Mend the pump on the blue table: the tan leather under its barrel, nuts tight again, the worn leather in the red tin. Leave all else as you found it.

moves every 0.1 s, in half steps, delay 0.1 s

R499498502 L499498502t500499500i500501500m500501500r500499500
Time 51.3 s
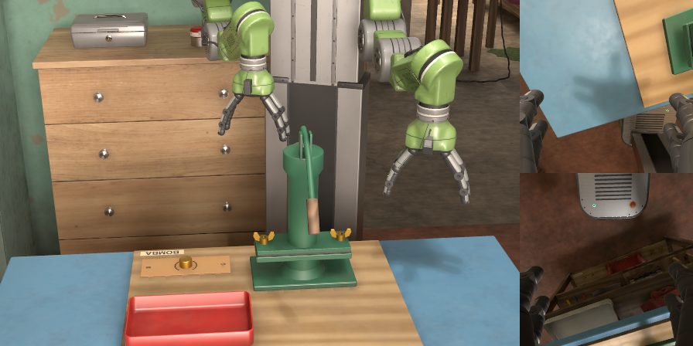C524 R493675697500600500596500472126t518426647i518574647m482574647r482426647e473640766 L578675613500600500404500528126t518574647i518426647m482426647r482574647e573630688

R497498501t500506500i500494500m500494500r500506500 L496498507500516500500t500494500i500506500m500506500r500494500
R494500498498498499500t500512500i500489500m500489500r500511500 L490498515499540502500t500488500i500512500m500512500r500488500
R489500498497494498500t500511500i500489500m500489500r500511500 L482498524499570502500t500489500i500512500m500512500r500488500
R486500495497492498500t500509499i500489499m500489499r500511499 L475500534498594503500t500491500i500511500m500511500r500489500
R483500493497492498500t500506500i500489500m500489500r500511500 L473500537498608503500t500494500i500511500m500511500r500489500e492514533
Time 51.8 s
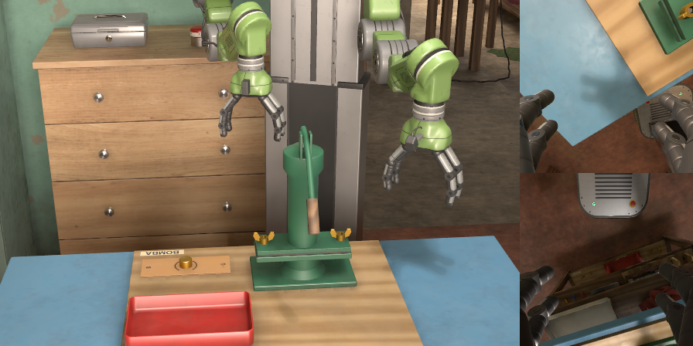C524 R492675696501600499597499475108t518438647i518562647m482562647r482438647e473640766 L576675616500600500421500561108t518562647i518438647m482438647r482562647e572632690

R484500492497492498500t500505500i500489500m500489500r500511500 L473500537496612502500t500495500i500511500m500511500r500489500e492506533
R484500492497492498500t500506500i500488500m500488500r500512500 L472498534496612502500t500495500i500511500m500511500r500489500e492500533
R484502492497492498500t500507500i500489500m500489500r500511500 L472500534496610502500t500493500i500511500m500511500r500489500e493504532
R484500492497494498500t500508500i500489500m500489500r500511500 L471500536496612502500t500492500i500511500m500511500r500489500e494506530
R486500493497492498500t500508500i500488500m500488500r500512500 L473500537496612502500t500491500i500512500m500512500r500488500e494510530
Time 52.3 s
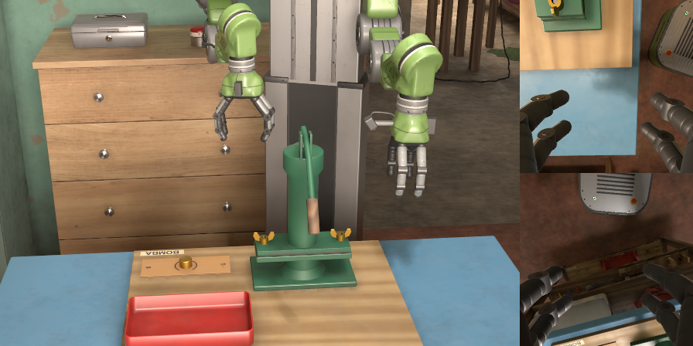C524 R488675693503600497598496482082t518448647i518545647m482545647r482455647e474641766 L568675625496600498509502600082t518552647i518454647m482454647r482546647e570635699

R483500493497492498500t500508500i500488500m500488500r500512500 L474498535493612503500t500491500i500512500m500512500r500488500e494512527
R483500493497492498500t500509500i500488500m500488500r500512500 L474500535493612503500t500491500i500512500m500512500r500488500e495510528
R486498493497492498500t500509500i500488500m500488500r500512500 L473500537493612503500t500492500i500512500m500512500r500488500e495512525
R486498493497492498500t500511500i500488500m500488500r500512500 L473500537492610502500t500490500i500512500m500512500r500487500e495510525
R484500492497492498500t500512500i500487500m500487500r500513500 L474502535492610502500t500488500i500513500m500513500r500487500
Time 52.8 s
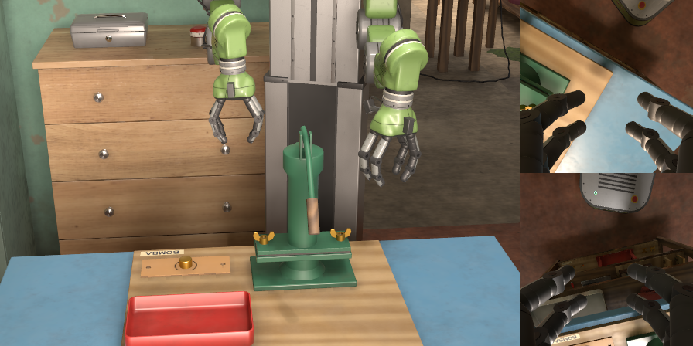C524 R484675690506600495599493489051t518461647i518528647m482528647r482472647e474643765 L561675634492600498589508544051t518539647i518472647m482472647r482528647e568638707

R484500492497494498500t500512500i500489500m500489500r500511500 L472500534490612501500t500488500i500511500m500511500r500489500
R484500492497494498500t500512500i500494500m500494500r500506500 L472500534489612502500t500487500i500506500m500506500r500494500e495508528
R484500492497492498500t500513500i500496500m500496500r500504500 L471500536489612502500t500487500i500504500m500504500r500496500
R484500494498492499500t500503499i500494498m500494498r500506498 L474500535489610502500t500496499i500507498m500507498r500493498
R484502494498492499500t500511495i500481492m500481492r500519492 L474500535487610501500t500489495i500519492m500519492r500481492e498508528
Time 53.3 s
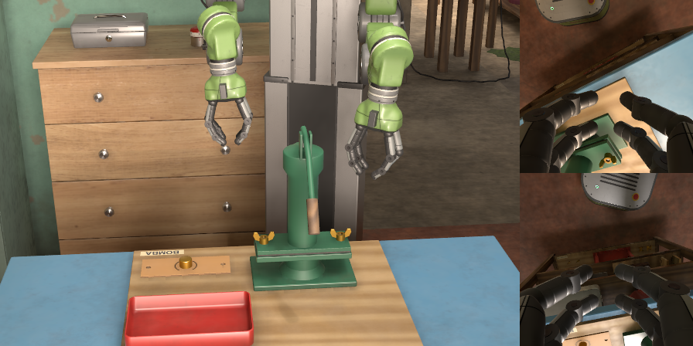C524 R480676688509599493600491496020t518480647i518516647m482516647r482484647e474643764 L554676643489599498585508447020t518519647i518484647m482484647r482516647e567641715

R484500492497492498500t500504500i500499500m500499500r500501500 L474500535486612500500t500498499i500501499m500501499r500499499e499504531
R484500492497492498500t500508498i500493497m500493497r500507497 L474500535486612500500t500491498i500507497m500507497r500493497e500504529
R486500493497494498500t500512496i500487494m500486493r500514493 L475500534487604501500t500503502i500490504m500492503r500509503e500504524
R488498492497494498500t500497501i500506502m500505502r500495502 L477500530487592501500t500501501i500497501m500498501r500503501e500504522
R491500496t500495503i500511504m500509503r500491503 L483500525490572501500t500503502i500492503m500493503r500508503e500502517
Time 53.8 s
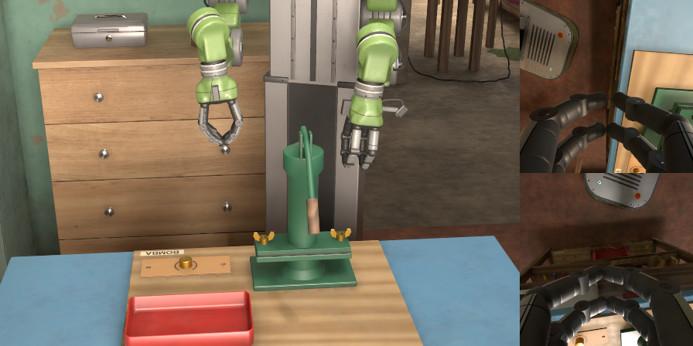C524 R476676685511599491599489503000t518491643i518503642m482506643r482494643e474643762 L547676651486599498504498400008t518514645i518490645m482490645r482510645e567643722

R494498498497496501500m500509503r500491503 L489500517493548500500t500500501
L493498510496526502500r500503501
L498500506499510502500
L501498503500502500500m500499500
R499500502
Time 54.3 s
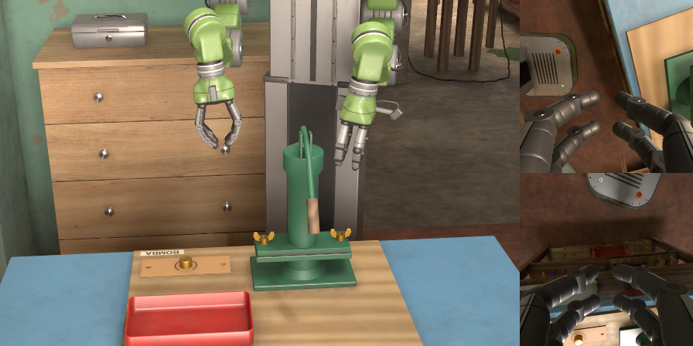C524 R475676684512599490599489505014t518485647i518515646m482515646r482485646e474643761 L544676654485599498473494404014t518515646i518485647m482485647r482515646e567644725

hold
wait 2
R502498504 L501498503
hold
R501498503
hold
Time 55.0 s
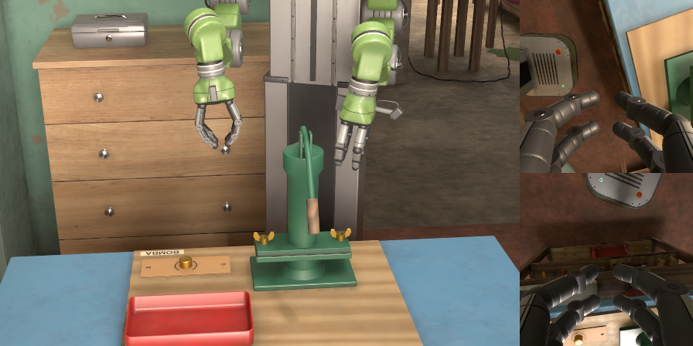C524 R475676685512599490599489505014t518485647i518515646m482515646r482485646e474643761 L544676654485599498473494404014t518515647i518485647m482485647r482515646e567644725

hold
B501500501
B507497507
B517492517
L498500499 B530486528
B541482538
B549479546
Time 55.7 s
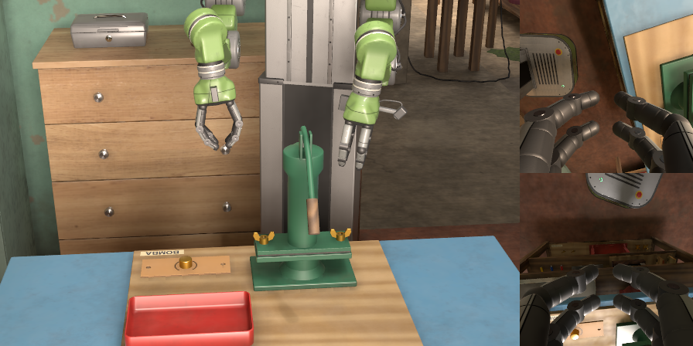C524 R475675678512599490599489510014t518485647i518515646m482515646r482485646e470643754 L546675651485599497477493403014t518515647i518485647m482485647r482515646e564644722

B554477551
B556476553
B556477552
B552479549
B545481543
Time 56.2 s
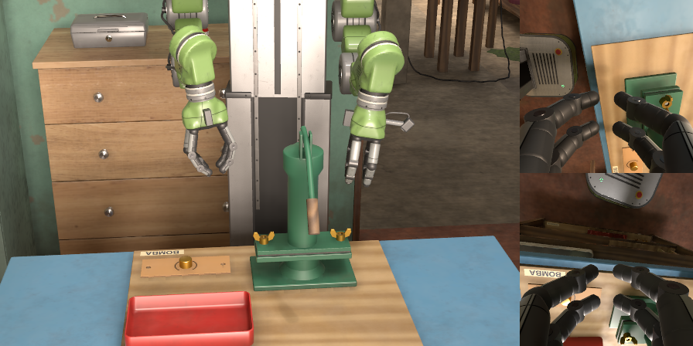C524 R473676644514599493595489527014t518485647i518515646m482515646r482485646e455643719 L548676630486599495495494400014t518515647i518485647m482485647r482515646e554644705

B536484536
B526488525
B515493514
hold
hold
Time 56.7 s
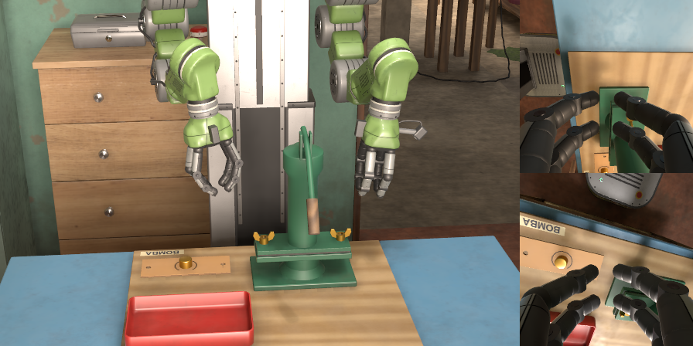C524 R476676624514599495592489538014t518485647i518515646m482515646r482485646e450643697 L552676618487599493507494400014t518515647i518485647m482485647r482515646e550644694

hold
hold
hold
hold
hold
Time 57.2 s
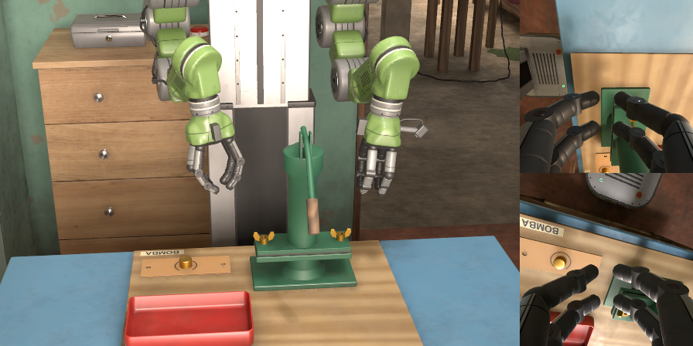C524 R476676625514599495592489538014t518485647i518515646m482515646r482485646e450643697 L552676620487599493507494400014t518515647i518485647m482485647r482515646e550644694

hold
hold
R514502490497478501500 L489502495500500500500
R529506471494454501500e511502462 L479506481502500501500
R544510453493430503500e518500445 L466512468504500501500
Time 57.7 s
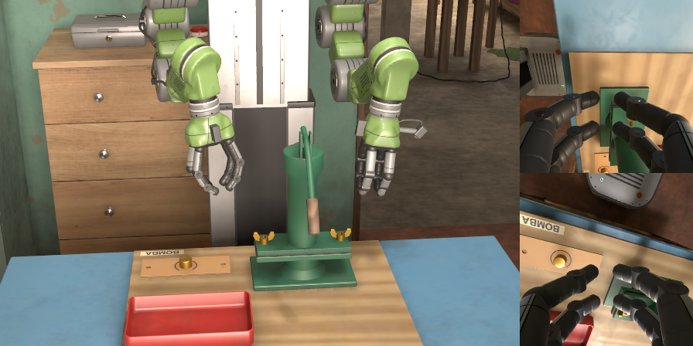C524 R477676624514599495589489543014t518485647i518515646m482515646r482485646e450643695 L551676619487599493507494400014t518515647i518485647m482485647r482515646e550644693

R554512445492414502500 L459514460504500501500e496496463
R559514441490404501500 L457516459504498501500e494496462
R558516443490406501500e515494464 L460518463e492494466
R553520449490414501500e529494440 L464522471502498501500e492498473
R546520456492426502500 L471522478502500501500e494502477
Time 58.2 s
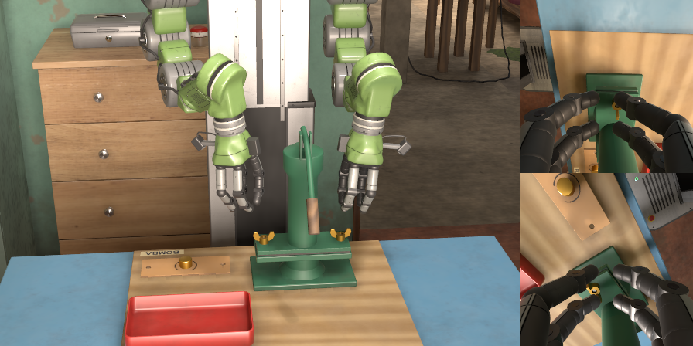C524 R491680609515599499535495593014t518485647i518515646m482515646r482485646e456641679 L542680609486599498507499400014t518515647i518485647m482485647r482515646e548643684

R533520469493446500500 L480520487
R521516480494466498500 L487512491
R510510492496482499500 L494506498
hold
hold
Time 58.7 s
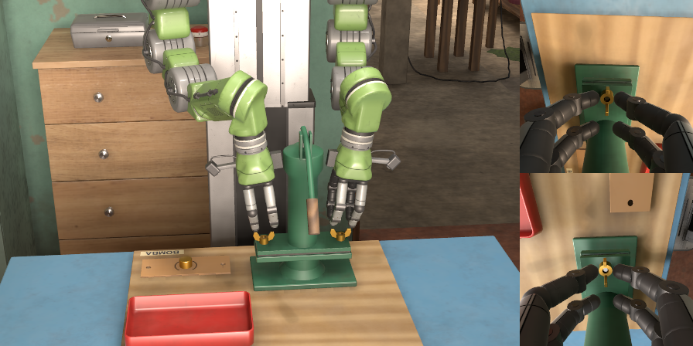C524 R499685602514599501492500600014t518485647i518515646m482515646r482485646e461640670 L537685605486599499507500400014t518515647i518485647m482485647r482515646e547644680

hold
R497514501 L497512501500502500500
R496528499t500503500i500498500m500498500r500502500 L497526498t500497500i500503500m500503500r500498500
R497530501t500505500i500496500m500496500r500504500 L497530501500502500500t500495500i500505500m500505500r500495500
R499522502t500505500 L499524502t500495500i500505500m500505500
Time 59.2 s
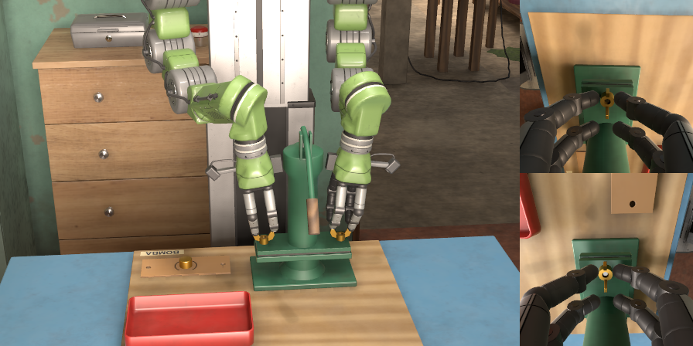C524 R499688602514599501492500600013t518485647i518515646m482515646r482485646e461642671 L536687605486599499506500400014t518515647i518485647m482485647r482515646e547646680

R498516503t500505500i500496500m500496500r500504500 L501516503t500495500i500505500m500505500r500495500
R499508504500498500500t500505500i500496500m500496500r500504500 L501508503500496500500t500495500i500505500m500505500r500495500
R499504502498480499500t500505500i500496500m500496500r500504500 L501502503504474501500t500495500i500505500m500505500r500495500
R499500502494460498500t500500499i500496500m500496500r500504500 L499500502508446503500t500499500i500501500m500501500r500499500
R498500503491440496500i500501500m500496500r500499500 L501502503513420506500t500495497i500507497m500507496r500494497
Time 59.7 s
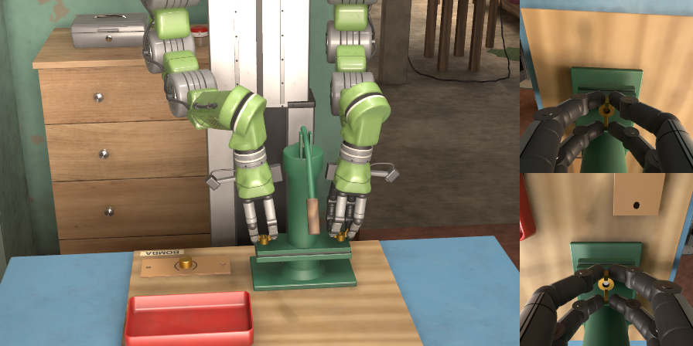C524 R499691602514599501483501598001t518493647i518510647m482508646r482490647e461643671 L537691605486599499518502402001t518508647i518491647m482491648r482508647e547647681

R498500503487426494500t500503499i500497499m500498499r500503499 L501502503516402508500t500491495i500513493m500514493r500488494
R499500502487420491500t500509498i500491496m500493497r500510496 L501500503519394511500t500488494i500517492m500518491r500484492
R499500502485420490500t500512496i500484493m500488494r500517493 L501500503522392515500i500516492m500517492r500485493
R498500503485420490500t500512494i500482491m500485492r500518491 L501500503523394516500r500486493
R498500503483420489500 L501498503525394512500e505492503
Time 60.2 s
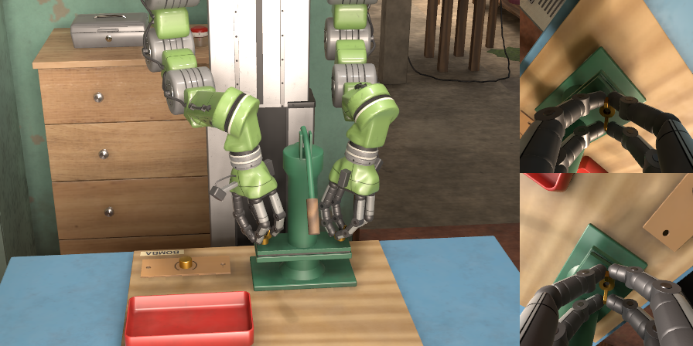C524 R499691602520598501431513571000t518494647i518510647m482506646r482491647e459642672 L537692605479598499582517446000t518508646i518493646m482492646r482507646e548643682

R498500503482420490500m500486493r500517492 L501498503527396506500i500515492r500487494
R498500503480422491500i500484492e495488504 L498498503528398502500e499502497
R498500503481428492500i500483492m500487494 L498500503527404499500
R498496503483440496500t500509496i500487495m500491496r500513495 L498498503523420498500t500491496i500512494m500513494r500492497e497500493
R498482503t500503498i500495498m500497499r500505498 L498484503513456499500t500497498i500504498m500505498r500497499
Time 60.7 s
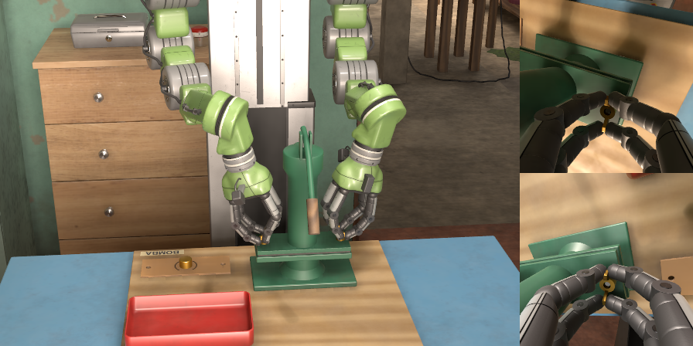C524 R498692602527596503404527501000t519494646i518509646m482505644r482490647e458639673 L537691605476597497587523544000t518508647i518493647m482491647r482505644e549641683

R498470503500504500500t500499500i500500499m500501501r500501500 L499470502503498499500t500501500i500499500m500501500r500501501
R495468504512550503500i500501499m500501500r500500499 L503468502489550502500t500501500i500499500m500499500r500501500
R491474503522590507500t500499500i500502500m500501500r500498500 L507478504476590503500t500502500i500497500m500498499r500501499
R493490503525612512500t500494500i500506500m500506500r500494500 L507494504471612500500t500505500i500493500m500495500r500505500
R497496498524618514500t500492500m500508501 L506498502472618495500t500506500i500493500m500494500r500507501
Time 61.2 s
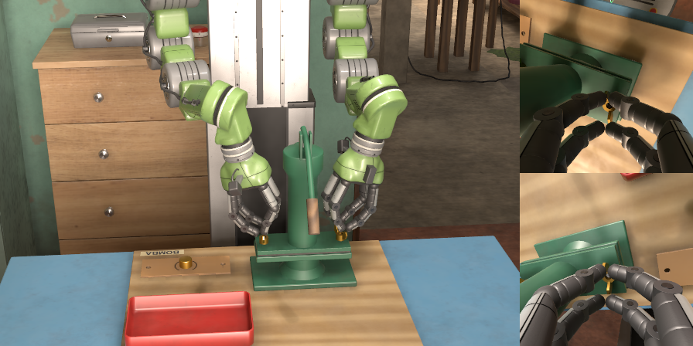C524 R497687602525597503407523527001t519493647i518510646m482506645r482490646e458639673 L537686605475597498594525523002t518510647i518492646m482490647r482507645e549641682

R498500499523620516500i500504500 L503500499472618491500
R500500500522620515500m500504501 L500500500473618487500r500504501
R501498503520622509500 L499498502474620485500m500499500
R499498504519622503500m500502500 L498496503477622484500
R499500504519620496500m500501500 L495498504481620489500e493504496
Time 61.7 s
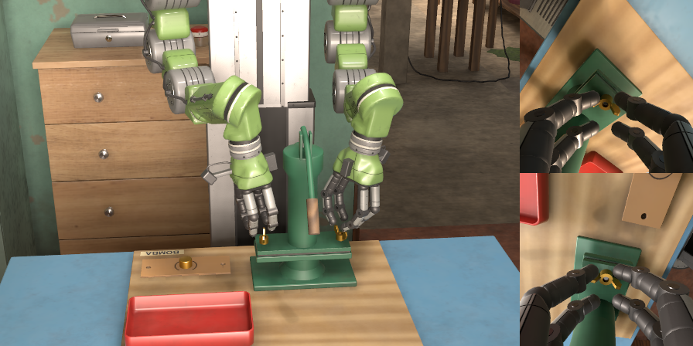C524 R497686601515599501481502598014t519485647i518515646m482514646r482485647e460642671 L538686605481598499563511424014t518515647i518485646m482485647r482514646e549646680

R499500502522620493500 L496498502480620494500
R499500502524620490500e497512493 L496500502480622501500e501504498
R500500500527620489500 L497500501478620507500
R505502503528618490500 L496502502477616509500
R508508503526608493500t500503500i500498500m500498500r500503500 L493506503476608510500t500497500i500502500m500503500r500498500
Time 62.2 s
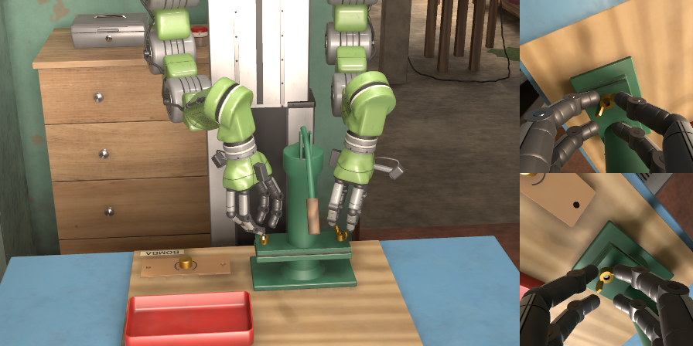C524 R497686602522597502577481561014t519485647i518515646m482515646r482485647e459647671 L538686605483599499461492408015t518515647i518485646m482485647r482514646e548648679

R506518502519578496500t500505500i500496500m500496500r500505500 L496520502483578508500t500495500i500505500m500505500r500496500
R501530503511538498500t500505500m500496500r500505500 L499530502491540503500t500495500m500505500
R499522502497488501500t500505500i500496500m500496500r500505500e501524496 L499522502503490499500t500495500i500505500m500505500r500496500e500512500
R499508502484448502500t500505500i500496500m500495500r500505500 L497506501512448496500t500499500i500505500m500505500r500496500
R501500503478414504500t500505500i500501500r500501500 L498500503518412491500i500505500m500501500r500496500
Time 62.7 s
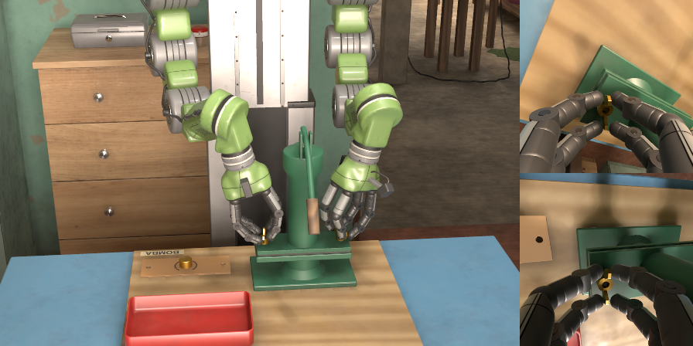C524 R498692602526597502595474518006t519491647i518513647m482511646r482490647e459654671 L537691605477597498425482437004t518510647i518490646m482489647r482510646e549654679

R501498503474394507500t500504500i500501500m500495500 L496498502522392488500i500505500r500496500
R501498503473384511500t500501499i500497499m500499499r500504498 L497498501521384490500m500500499r500496500
R503498502475382512500t500504498i500490497m500493497r500511496 L499500502521382495500t500495498i500504498m500508497r500497498
R503498502477382509500t500508496i500483494m500488494r500518493 L501500503519380501500t500491496i500509495m500515494r500492495
R501498503479380505500t500510495i500482492m500485492r500520491 L501500503518380505500t500487494i500514492m500521491r500487493
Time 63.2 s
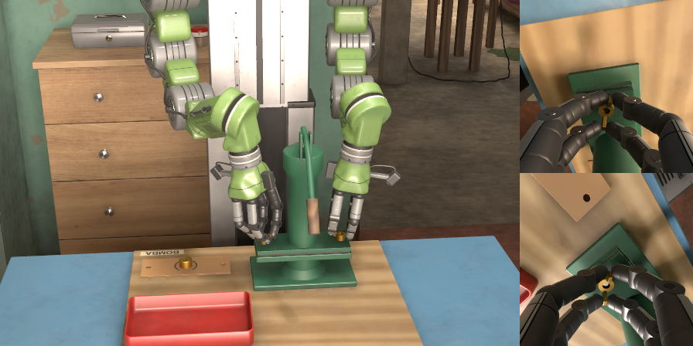C524 R498692602517599502538492592000t519495646i518511647m482507646r482490647e461649670 L536691605486599499511501401001t518511647i518494647m482489647r482506646e547647680

R501498503480380501500i500485493m500486493 L501498503519382511500i500515492r500485492
R501498503479380495500r500518492 L502498501522382515500m500517492r500485493
R498498503481382489500 L503498502523382516500
R498498503478382485500i500486494 L502498504527382513500
R498498503477382484500 L501498503529384510500e504488501
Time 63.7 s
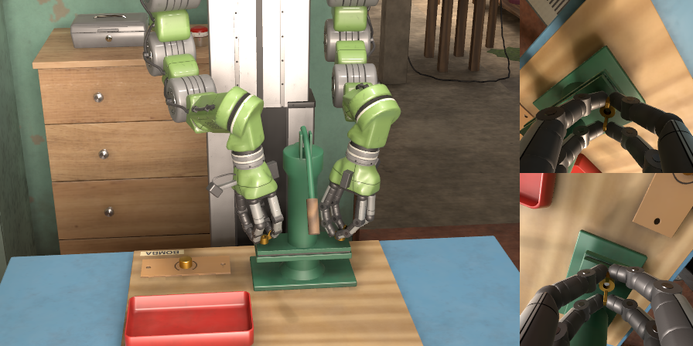C524 R498692601517599501445508583000t519495646i518510646m482505645r482491648e460646671 L537691605477597498587519454000t518509646i518494646m482491647r482506645e549643682

R498498503474384485500 L501498503530386506500r500487494e501498498
R498498503475394488500 L498498503527396499500e499504497
R498496503478414493500t500508496i500490496m500491496r500514493 L498496503524414497500t500491496i500512494m500514494r500491496
R499482504488452497500t500503499i500496499m500497499r500505498 L498484503516452498500t500497499i500504498m500505498r500497499e498496492
R497468505498496499500t500499500i500500499m500501501r500499500 L501472503504496501500t500501500i500499500m500499500r500501500e501498488
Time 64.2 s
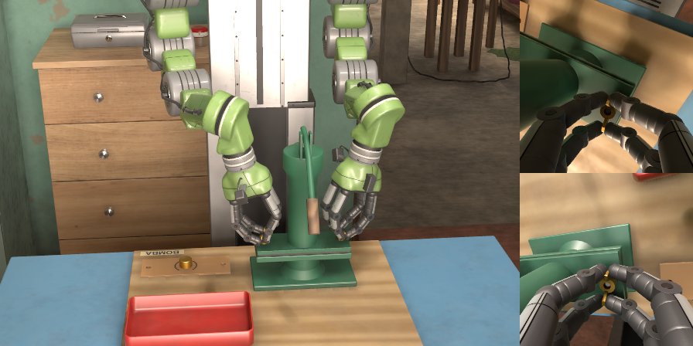C524 R498691601526597503403526500000t519494646i518510646m482505645r482490648e458643672 L537691605476597497585522548000t518510646i518494646m482490647r482505644e549641683

R495466504511550502500t500499500i500500499m500501500e498492499 L505470503489550502500t500501500i500499500r500501500e502506489
R491476503522590507500t500498499i500501499m500501499r500498500e501492498 L507474504476590503500t500502500i500498500m500498500r500501500e506506492
R492492504527612511500t500493500i500507500m500507500r500494500 L507492504471610500500t500505500i500491500m500494500r500506501
R496496499526618515500t500492500i500506501m500508501 L504498501469616496500m500495500r500507501
R499500497523620516500m500507501r500496499 L503502499472618491500r500507501
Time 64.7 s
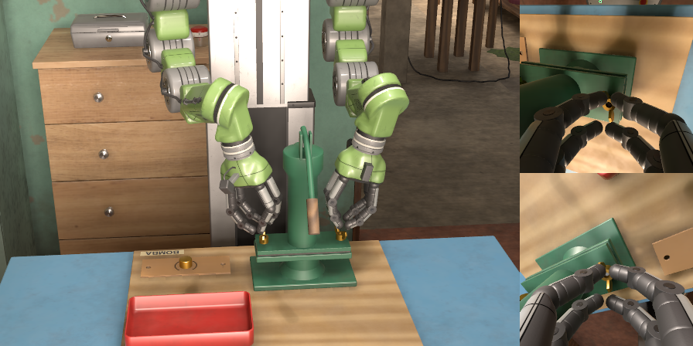C524 R497686602522598502419517557008t519489646i518513646m482509645r482487648e459642672 L538686605475597498596525491008t518514646i518490646m482487647r482509645e549644681

R500502500521620512500i500500501m500504501 L500500500474620485500
R501500503519620508500r500500499 L499498502475620483500t501500500r500503501
R499498504519622503500i500499500e503508495 L497498505478620485500e493510493
R499498504521622497500e502498497 L497498505480620491500e495500497
R498498503522620493500e498494499 L496498502480622494500e498498499
